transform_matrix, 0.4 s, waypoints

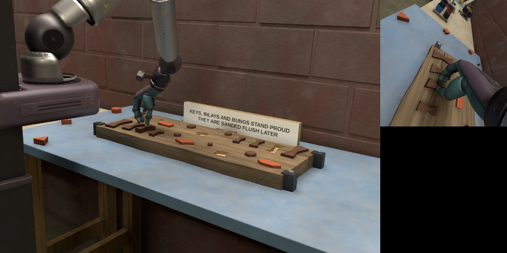R 449 130 81, -1 -2 -100, -5 100 -2, 17, tips 16 29 124, 23 62 125, 8 62 124, -10 42 57, -22 41 52. Base. Camera -400 -976 444, 67 69 -27, 72 -69 3
matrix: -0.999 -0.051 -0.006 0.449 -0.050 0.999 -0.020 0.130 0.007 -0.020 -1.000 0.081; gripper: 0.017; thumb: 0.016 0.029 0.124; index: 0.023 0.062 0.125; middle: 0.008 0.062 0.124; ring: -0.010 0.042 0.057; little: -0.022 0.041 0.052
base: 0.000 0.000 0.000

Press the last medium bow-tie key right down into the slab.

matrix: -0.999 -0.050 -0.003 0.448 -0.050 0.999 -0.003 0.141 0.003 -0.003 -1.000 0.068; gripper: 0.019; thumb: 0.015 0.029 0.124; index: 0.023 0.063 0.125; middle: 0.007 0.063 0.125; ring: -0.010 0.041 0.062; little: -0.021 0.039 0.058
